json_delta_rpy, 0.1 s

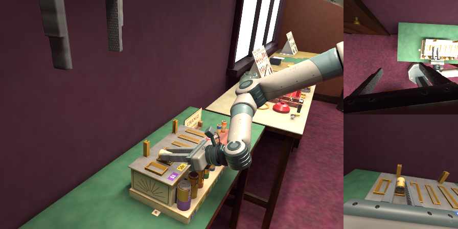R 681 7 160, 92 -18 -34, -20 -98 0, 30. L 686 376 585, 0 0 -100, 0 -100 0, 128. Base. Camera 431 725 673, 29 -86 -43, -94 -33 4

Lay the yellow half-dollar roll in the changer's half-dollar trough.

{"right": {"position": {"x": -0.5, "y": 0.1, "z": -0.9}, "grip": 0.35}}
